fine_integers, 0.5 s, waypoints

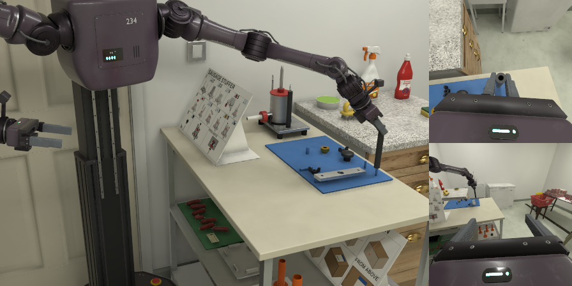R 341 -282 336, 54 83 -14, 84 -53 12, 110. L 555 756 185, 30 57 -76, 89 -45 1, 20. Base. Camera 1532 -672 821, -74 54 -39, 59 81 0
34082,-28193,33551,-17271,-10685,-15915,11000,55478,75581,18475,-22640,-13913,-8336,1981,0,0,0

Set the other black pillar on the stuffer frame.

34011,-28142,33583,-17274,-10673,-15907,11000,38555,82170,27396,-21134,-15778,-7464,1086,7,-1,4
